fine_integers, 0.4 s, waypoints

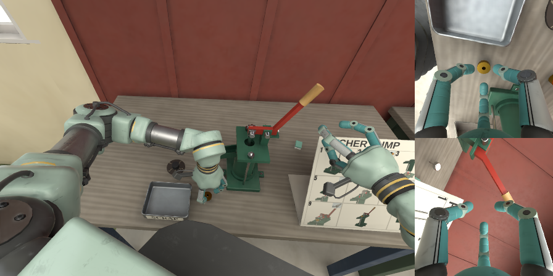R 532 -89 315, 77 63 -12, 9 8 99, 46, tips 0 -31 147, 27 15 146, -27 16 146. L 386 175 48, 0 0 -100, 46 89 0, 40, tips 0 28 147, 24 -14 147, -24 -14 147. Base. Head 26 48. Camera 97 34 674, 60 29 -74, 44 -90 0
53173,-8905,31480,8562,18076,16042,4608,0,-3104,14693,2705,1532,14617,-2681,1553,14642,38575,17532,4774,-7521,-30494,21,3990,0,2788,14675,2413,-1423,14684,-2428,-1385,14703,0,0,0,4535,8371

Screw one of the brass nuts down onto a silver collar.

53179,-8913,31481,8563,18080,16039,4641,0,-3102,14698,2705,1523,14622,-2686,1554,14660,38575,17539,2747,-7517,-30492,22,2923,0,2488,14575,2063,-1174,14534,-1978,-1135,14553,11,-2,-1,4539,8370
